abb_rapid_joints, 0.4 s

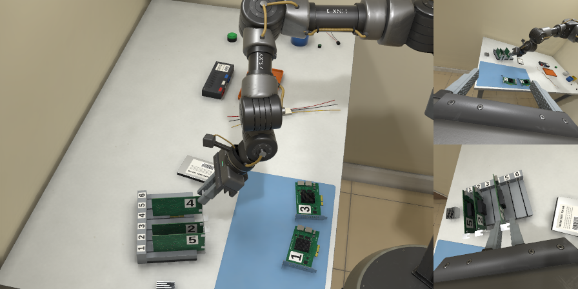R joints 95 47 -118 102 -62 -39 2, 604 -422 91, 52 -32 -79, -60 -80 -7, 17. L joints 53 45 -32 130 -59 -3 -83, 487 103 318, 33 -88 -35, -91 -39 13, 110. Torso joints 737. Camera 1195 283 1178, -47 -53 -71, -75 66 1
T_ROB_R: MoveAbsJ [94.8,46.6,-117.9,102.2,-62.4,-39.0,1.6], vmax, fine, tool0;
T_ROB_R: g_MoveTo 17.4;
T_ROB_L: MoveAbsJ [52.7,45.3,-31.7,130.0,-58.5,-3.2,-82.9], vmax, fine, tool0;
T_ROB_L: g_MoveTo 110.0;
Set_torso [736.7];

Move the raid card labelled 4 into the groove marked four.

T_ROB_R: MoveAbsJ [93.4,46.4,-118.1,101.4,-60.8,-39.9,0.7], vmax, fine, tool0;
T_ROB_R: g_MoveTo 9.3;
